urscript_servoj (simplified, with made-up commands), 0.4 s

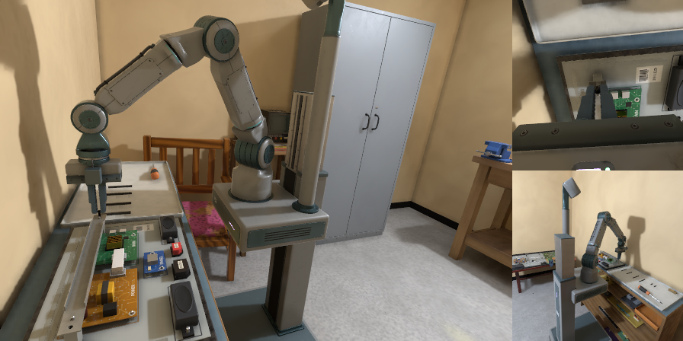R joints -34 28 -23 106 14 49 -85, 526 137 88, 0 0 -100, -100 1 0, 7. Torso joints 485. Base. Camera 434 863 417, -39 -87 -30, -92 38 9
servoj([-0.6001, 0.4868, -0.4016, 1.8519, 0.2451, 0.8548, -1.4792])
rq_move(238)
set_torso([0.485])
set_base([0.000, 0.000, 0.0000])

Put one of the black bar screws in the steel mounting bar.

servoj([-0.5929, 0.5008, -0.3935, 1.8607, 0.2526, 0.8322, -1.4857])
rq_move(254)
set_base([0.000, 0.000, 0.0004])
